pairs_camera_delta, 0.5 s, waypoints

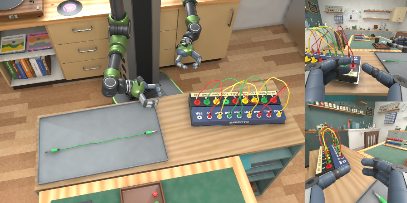R 34 -8 1368, 87 47 -15, -46 66 -59, 23, tips 0 -20 129, 12 19 131, -12 20 131. L 187 -162 1482, 18 87 -47, -98 18 -5, 22, tips 0 20 130, 12 -19 130, -12 -19 131. Base. Camera 1269, 0 -59 -81

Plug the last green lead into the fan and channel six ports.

R: position x=+0 y=+3 z=+0 rotation rx=+0.2 ry=+0.0 rz=+0.0 grip=-1 thumb thumb_x=+0 thumb_y=+0 thumb_z=+0 index index_x=+0 index_y=+0 index_z=+0 middle middle_x=+0 middle_y=+0 middle_z=+1 | L: position x=+0 y=+3 z=-1 rotation rx=+0.2 ry=+0.0 rz=+0.0 grip=+1 thumb thumb_x=+0 thumb_y=+1 thumb_z=+0 index index_x=+0 index_y=+0 index_z=+0 middle middle_x=+0 middle_y=+0 middle_z=+0 | base forward=+29 left=-27 turn_left=-13.0
